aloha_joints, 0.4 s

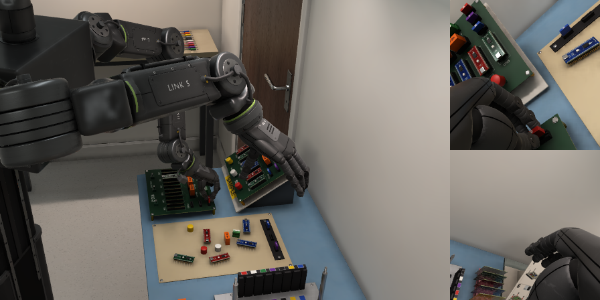R joints 122 34 -112 104 79 -67 73, 559 -102 502, 0 0 -100, 100 0 0, 81, tips 13 -10 103, 18 89 104, 3 90 105, -11 90 102, -24 88 86. L joints 43 69 -115 103 -14 -55 136, 318 397 45, 3 2 -100, -86 -51 -3, 0, tips 12 -34 105, 21 -46 105, 6 -47 105, -9 -36 47, -18 -35 42. Torso joints 923. Base. Camera 640 -829 1020, -19 82 -54, 97 24 3
[0.752, 1.196, -2.010, 1.799, -0.242, -0.959, 2.382, 0.00, 0.012, -0.034, 0.105, 0.021, -0.046, 0.105, 0.006, -0.047, 0.105, -0.009, -0.036, 0.047, -0.018, -0.035, 0.042, 2.127, 0.594, -1.959, 1.816, 1.379, -1.169, 1.276, 1.00, 0.013, -0.010, 0.103, 0.018, 0.089, 0.104, 0.003, 0.090, 0.105, -0.011, 0.090, 0.102, -0.024, 0.088, 0.086, 0.923, 0.000, 0.000, 0.000]

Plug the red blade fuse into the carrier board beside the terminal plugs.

[0.753, 1.196, -2.010, 1.801, -0.237, -0.959, 2.378, 0.00, 0.014, -0.051, 0.098, 0.018, -0.036, 0.102, 0.005, -0.038, 0.101, -0.009, -0.036, 0.047, -0.018, -0.035, 0.042, 2.127, 0.592, -1.959, 1.814, 1.380, -1.169, 1.275, 1.00, 0.013, -0.010, 0.103, 0.018, 0.089, 0.104, 0.003, 0.090, 0.105, -0.011, 0.090, 0.102, -0.024, 0.088, 0.086, 0.922, 0.000, 0.000, 0.000]
